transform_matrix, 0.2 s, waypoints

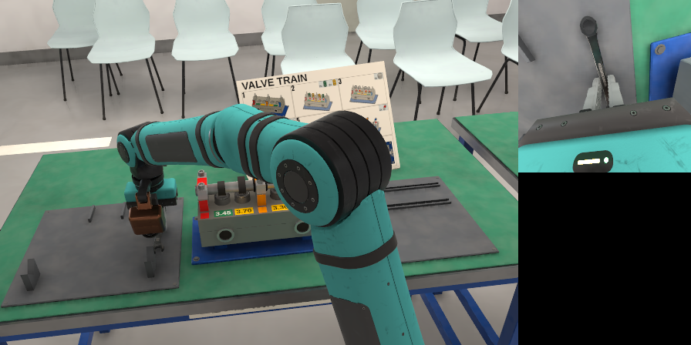R 625 500 799, 0 0 -100, 9 -100 0, 13. Camera -269 224 1500, 85 3 -53, 0 -100 -5
matrix: 0.996 0.087 0.002 0.625 0.087 -0.996 -0.004 0.500 0.002 0.004 -1.000 0.799; gripper: 0.013

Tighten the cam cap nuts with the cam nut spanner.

matrix: 0.996 0.087 0.002 0.625 0.087 -0.996 -0.004 0.499 0.002 0.004 -1.000 0.809; gripper: 0.000
